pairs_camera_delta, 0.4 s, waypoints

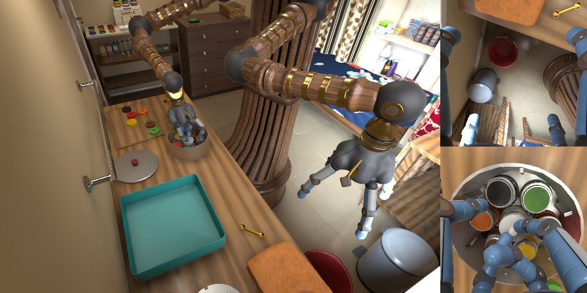R -156 -48 1132, 12 75 65, -97 -3 23, 19, tips 0 -64 179, 15 -1 179, 0 -26 113, -15 -1 179. L 329 127 633, -1 74 67, -100 -1 0, 195, tips 0 110 179, 110 0 179, 0 -110 179, -110 0 179. Base. Camera 798, 1 -74 -67

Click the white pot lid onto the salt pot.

R: position x=+0 y=+11 z=+11 rotation rx=-0.2 ry=-0.1 rz=+0.1 grip=+1 thumb thumb_x=+0 thumb_y=+0 thumb_z=+0 index index_x=-2 index_y=+1 index_z=-1 middle middle_x=+0 middle_y=+0 middle_z=+0 ring ring_x=+2 ring_y=+1 ring_z=-1 | L: position x=+0 y=-1 z=+0
